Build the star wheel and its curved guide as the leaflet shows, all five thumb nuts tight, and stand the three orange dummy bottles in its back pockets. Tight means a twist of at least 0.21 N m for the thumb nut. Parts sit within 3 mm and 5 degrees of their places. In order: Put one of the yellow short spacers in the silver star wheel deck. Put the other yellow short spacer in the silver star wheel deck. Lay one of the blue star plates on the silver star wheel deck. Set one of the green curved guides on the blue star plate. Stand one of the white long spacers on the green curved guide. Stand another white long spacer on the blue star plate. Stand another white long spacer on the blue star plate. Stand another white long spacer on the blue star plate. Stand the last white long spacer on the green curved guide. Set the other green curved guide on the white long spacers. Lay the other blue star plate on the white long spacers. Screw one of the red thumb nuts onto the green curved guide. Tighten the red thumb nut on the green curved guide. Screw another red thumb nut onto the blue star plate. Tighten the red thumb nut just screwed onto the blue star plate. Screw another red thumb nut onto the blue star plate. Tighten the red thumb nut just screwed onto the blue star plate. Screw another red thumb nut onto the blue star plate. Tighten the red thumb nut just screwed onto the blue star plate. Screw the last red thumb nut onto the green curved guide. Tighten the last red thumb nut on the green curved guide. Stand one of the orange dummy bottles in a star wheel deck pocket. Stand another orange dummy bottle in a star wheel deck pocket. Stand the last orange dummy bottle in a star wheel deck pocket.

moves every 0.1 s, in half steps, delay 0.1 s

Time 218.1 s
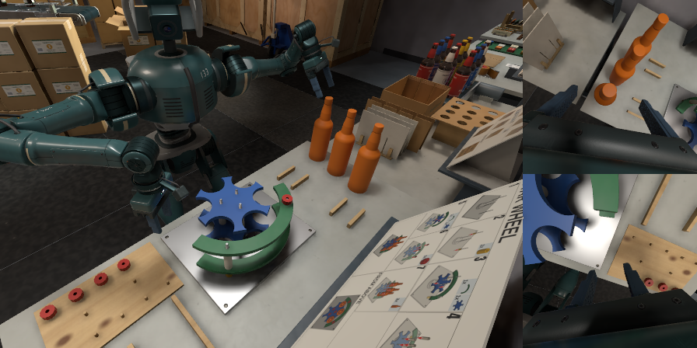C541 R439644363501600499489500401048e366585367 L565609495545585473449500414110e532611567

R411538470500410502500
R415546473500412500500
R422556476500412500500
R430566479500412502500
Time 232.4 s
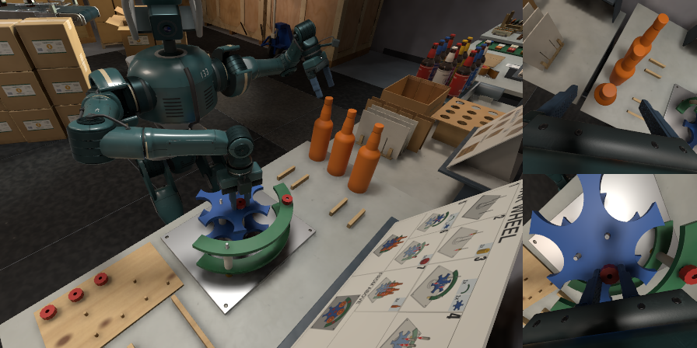C541 R491647384500600500595500531029e417584369 L565609495545585473449500414110e532610567

R500500500500606500500
R500500500500606502500
R500500500500606500500
R500500500500606500500e503486504
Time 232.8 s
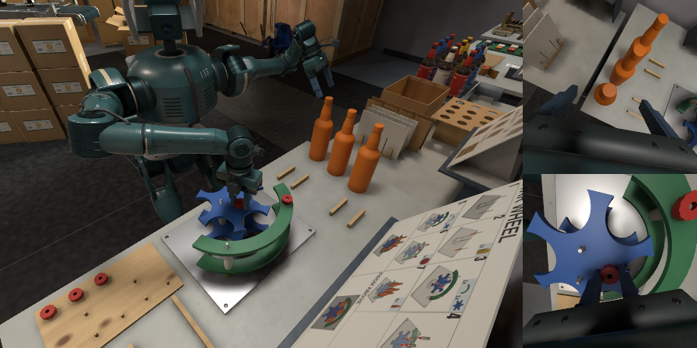C541 R491647384500600500593500463029e418581369 L565609495545585473449500414110e532610567

R502500500500604502500
R502500500500604500500
R502500500500606500500e503482506
R502500500500606500500
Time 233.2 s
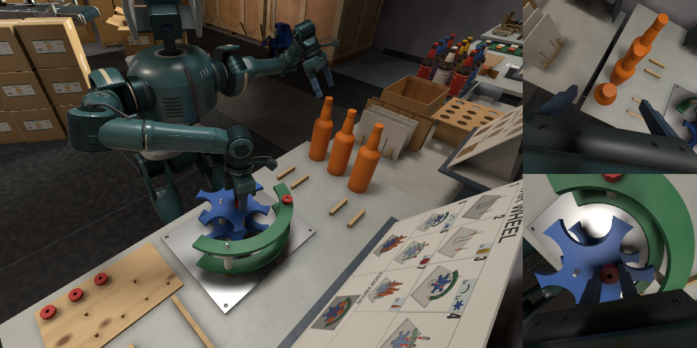C541 R490647384500600500531500405029e418578370 L565609495545585473449500414110e532610567

R502500500500606500500
R502500498500606500500
R502500498500606500500
R502500498498606500500e507478511
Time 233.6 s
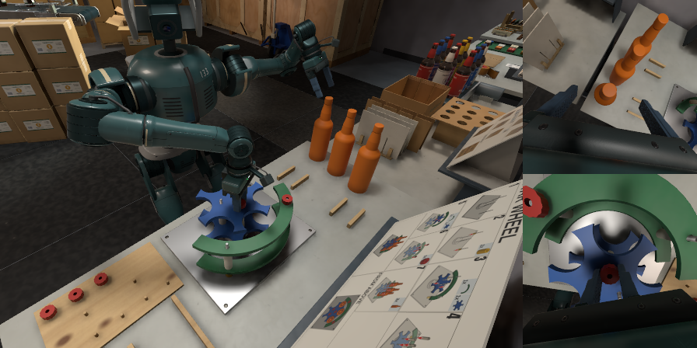C541 R491647384500600500454500411029e419575372 L565609495545585473449500414110e532610567

R500502498498606500500
R500502498500604500500
R500502498500604502500
R500502498500606502500e508476515
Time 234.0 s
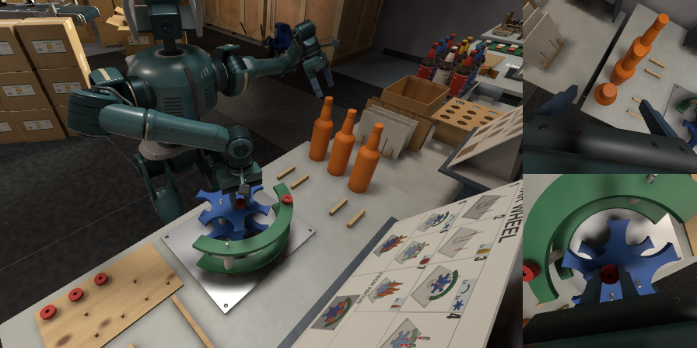C541 R491647384500600500408500460029e419571373 L565609495545585473449500414110e532610567

R500502498500606502500
R500502498500606502500
R500502498500606502500
R500502498500606502500
